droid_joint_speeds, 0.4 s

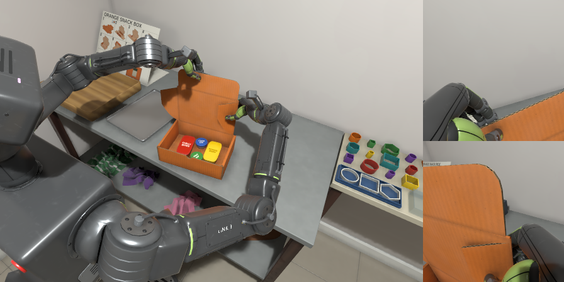R joints 59 31 -29 71 89 -72 11, 605 -137 1012, -20 69 -69, 92 37 10, 6, tips 14 40 121, 21 60 124, 4 62 123, -13 63 122, -27 65 109. L joints 93 17 -68 95 41 -86 84, 587 -20 1142, 36 -29 -89, -93 -17 -32, 0, tips 16 -45 121, 20 -57 124, 5 -56 123, -12 -54 122, -28 -57 109. Torso joints 380. Base. Camera -41 -400 1564, 64 32 -70, 49 -87 6

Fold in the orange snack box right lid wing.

[0.03, -0.03, -0.01, -0.05, -0.01, 0.00, -0.01, 1.00, 0.003, 0.023, -0.009, -0.001, -0.018, -0.006, 0.000, -0.012, 0.000, 0.000, -0.009, 0.000, 0.000, -0.010, 0.000, 0.00, 0.00, 0.00, 0.00, 0.00, 0.00, 0.00, 1.00, 0.000, 0.000, 0.000, 0.000, 0.000, 0.000, 0.000, 0.000, 0.000, 0.000, 0.000, 0.000, 0.000, 0.000, 0.000, 0.000, 0.000, 0.000, 0.000]
